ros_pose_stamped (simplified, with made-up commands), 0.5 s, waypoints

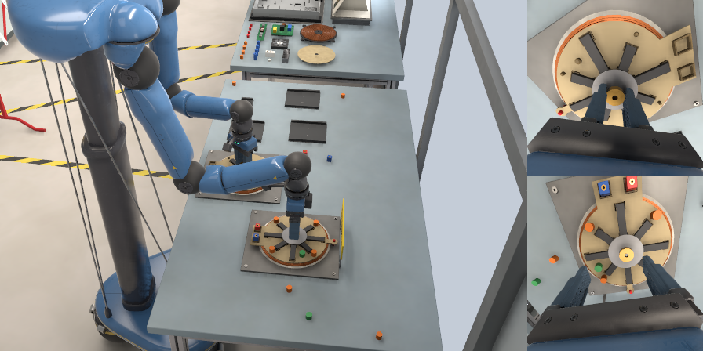R 490 -282 971, 0 0 -100, 8 100 0, 86. L 323 60 916, 0 0 -100, -73 68 0, 29. Base. Camera 411 -1471 2174, -1 76 -65, 100 1 0
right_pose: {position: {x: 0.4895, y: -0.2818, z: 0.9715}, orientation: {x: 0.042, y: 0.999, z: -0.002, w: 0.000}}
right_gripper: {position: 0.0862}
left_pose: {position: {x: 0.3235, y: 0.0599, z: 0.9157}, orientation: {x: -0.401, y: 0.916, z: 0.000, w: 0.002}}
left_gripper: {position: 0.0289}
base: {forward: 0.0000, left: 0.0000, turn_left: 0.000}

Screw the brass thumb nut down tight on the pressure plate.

right_pose: {position: {x: 0.4895, y: -0.2818, z: 0.9713}, orientation: {x: 0.042, y: 0.999, z: -0.002, w: 0.000}}
left_pose: {position: {x: 0.3234, y: 0.0592, z: 0.9153}, orientation: {x: 0.107, y: 0.994, z: -0.001, w: 0.001}}
left_gripper: {position: 0.0000}
base: {forward: 0.0001, left: -0.0001, turn_left: 0.000}
